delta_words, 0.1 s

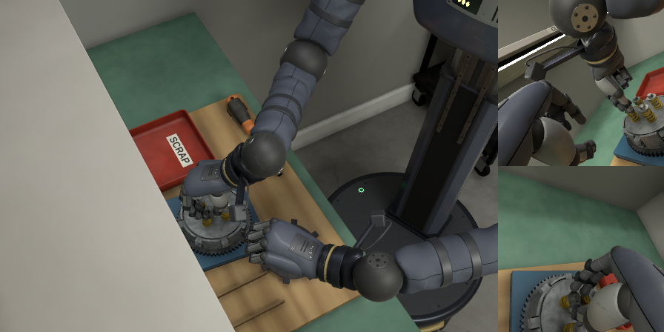R -82 1002 589, 0 100 0, -97 0 23, 13, tips 13 33 124, 24 60 125, 6 62 126, -10 43 56, -22 42 51. L 13 936 486, -56 79 26, 71 62 -33, 13, tips 15 -27 124, 15 -66 125, 7 -43 74, -10 -40 66, -21 -39 60. Base. Camera 1117, 0 82 57, 100 0 0

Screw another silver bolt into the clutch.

R right 1 up 1 ccw 5 open 2t501499500i500502500m500500500r500499502l500499501 L right 0 open 1t500500500i500500500m500500500r500500500l500500500 B500500500
